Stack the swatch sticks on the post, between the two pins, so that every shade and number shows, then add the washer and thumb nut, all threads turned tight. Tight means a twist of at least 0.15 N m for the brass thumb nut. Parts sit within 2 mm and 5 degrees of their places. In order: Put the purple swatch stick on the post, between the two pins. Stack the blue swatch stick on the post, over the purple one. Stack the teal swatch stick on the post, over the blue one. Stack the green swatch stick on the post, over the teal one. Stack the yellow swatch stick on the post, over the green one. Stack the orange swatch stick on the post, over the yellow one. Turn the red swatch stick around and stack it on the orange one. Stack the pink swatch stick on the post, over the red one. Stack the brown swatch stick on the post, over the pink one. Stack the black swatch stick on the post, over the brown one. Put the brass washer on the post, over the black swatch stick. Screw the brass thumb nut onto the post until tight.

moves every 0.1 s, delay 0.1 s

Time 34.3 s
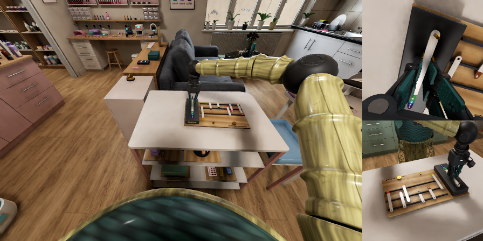C545 R523626422499599488600500493013e597541339

R500500500
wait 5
R500500500500500500510
R500500500500500500507
hold
hold
R500494499
R501482499
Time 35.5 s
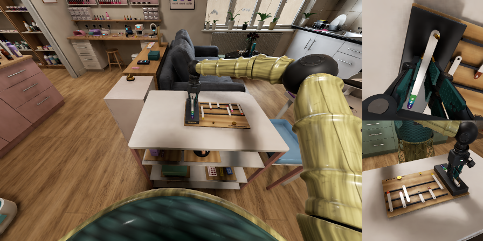C545 R523626422499599488600500493020e598540339

R509479496
R523490490
R535504485e534499486
R540514483500499500500
R532519486
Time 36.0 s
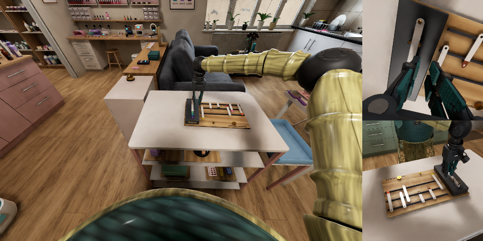C545 R535622417500599488600500493020e610537332

R515521492
R504519497
R501511500
hold
hold
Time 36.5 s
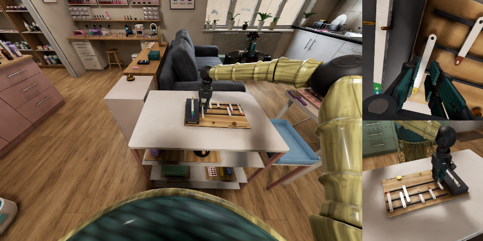C545 R541631414500599488600500494020e613539331

hold
hold
R499503496
R499507493
R499508495
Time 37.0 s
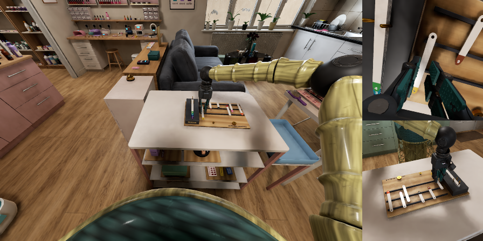C545 R541632413500599488600499494020e614540331

R499507498500500501500
R499505500
R500503500
hold
R500500499500500500490
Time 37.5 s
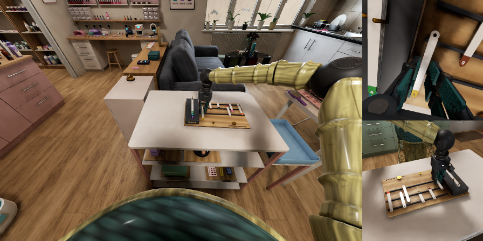C545 R541635412499599488600500494020e614541331

hold
hold
hold
R499498500500500500493
R499491500e501499499
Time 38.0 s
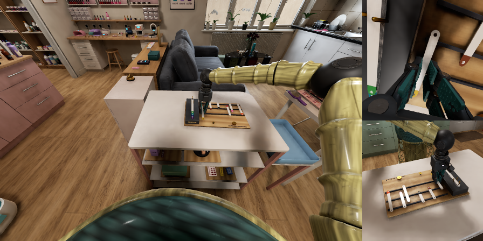C545 R541634412499599488600500494013e615541331

R499482501e500494498
R496472504e496488498
R491467508e490487501
R483471515e480492507
R476478521499501499500e472497511
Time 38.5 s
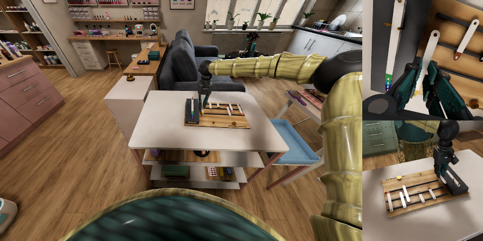C545 R537620416499599488600501494013e610536332

R471486518
R471492512
R476500506501500500500
R484506502
R492506500
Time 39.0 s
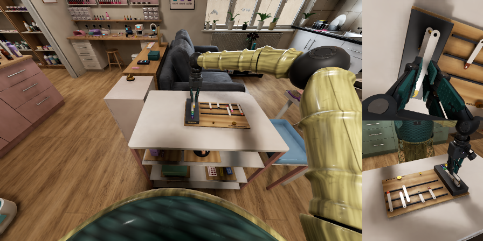C545 R524618422500599487600499493013e597536337

R498502500
hold
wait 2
R500501500
R500503500
R500503500
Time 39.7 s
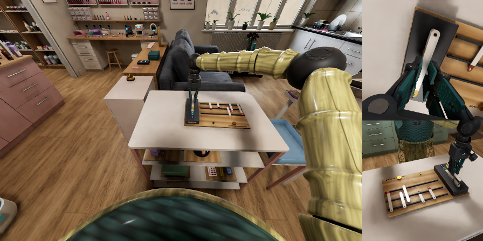C545 R523618422499599488600500493013e597537338

R500503500
R500504500
R500505500
R500505500
R500505499
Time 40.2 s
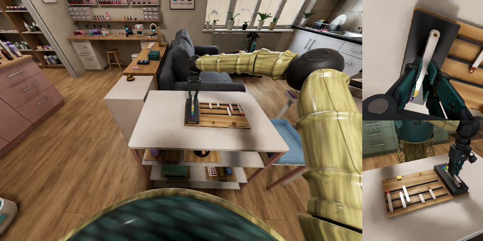C545 R523621422499599488600500493013e597538338

R500505499e503506501
R500505500e503505500
R500505500
R499504500
R499505500
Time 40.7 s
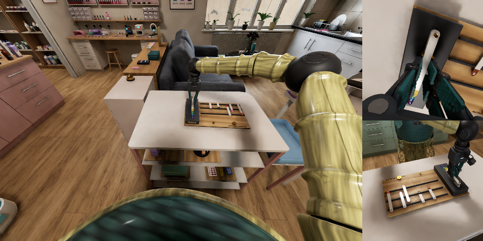C545 R523624422499599488600500493013e597540339

R500505500
R500503500
R500501500
hold
hold
R500500500500500501510
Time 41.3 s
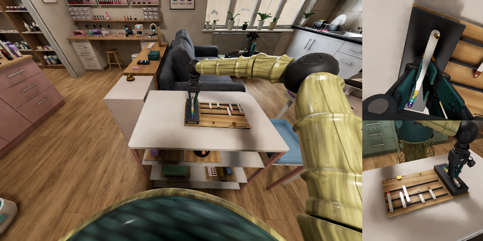C545 R523626422500599488600500493013e597540339

R500500500500500501507
hold
hold
R500494499
R502483499
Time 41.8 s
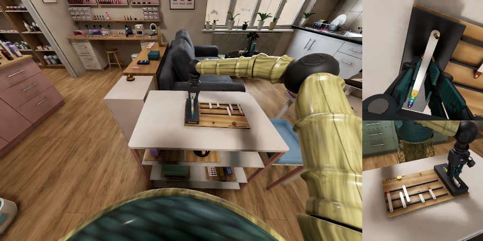C545 R523625422499599488600501493020e598540338

R511480500
R525489500e517495492
R538499500e526501490
R546503500e530503488
R549503500e530502487
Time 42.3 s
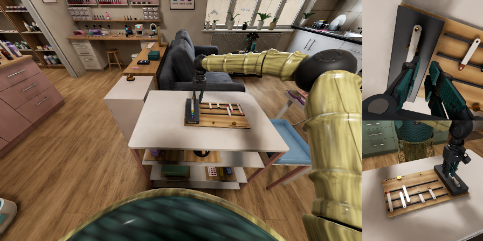C545 R536620422499599488600501493020e608538334

R550503500e529502487
R550503500e528502486
R550503500e527504486
R550503500e526505486
R550504500e525505486
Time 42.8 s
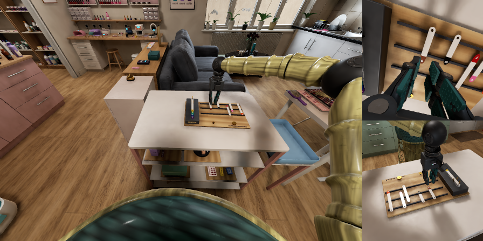C545 R564622422498599488600501493020e623539326

R549504500e523504486
R549503500e521504487
R550503500e520505487
R550503500e519505487
R548504500500501499500e518507488
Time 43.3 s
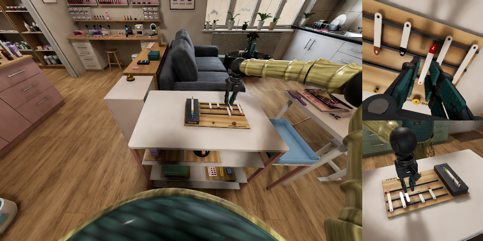C545 R591624422498599488600501493020e635542318

R545505500
R535510500
R520516500
R507515500
R501507500
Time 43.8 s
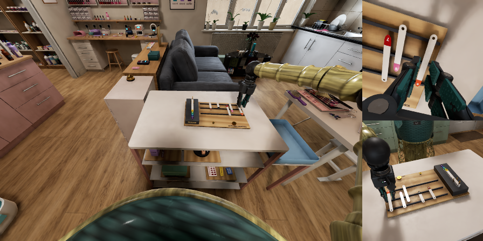C545 R610630421499599488600500492020e640547315

hold
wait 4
R499499500
hold
hold
hold
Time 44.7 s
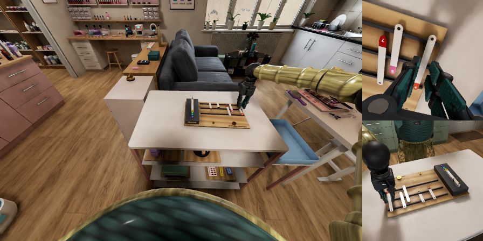C545 R610631421499599488600500492020e640547315

R499503495
R498507492
R499508494
R500507497
R500505499
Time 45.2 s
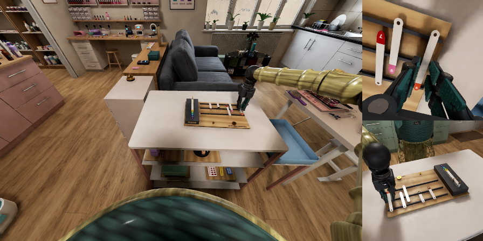C545 R609634419499599488600500492020e642547314

R500502500
hold
R499500500500500500490
hold
hold
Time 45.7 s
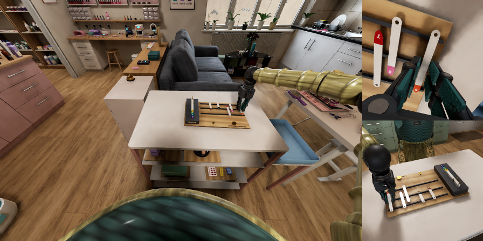C545 R609635419499599488600500492014e642547314

R500500500
R500498500500500500493
R498490500e501498498
R493482500e500495498
R479481500
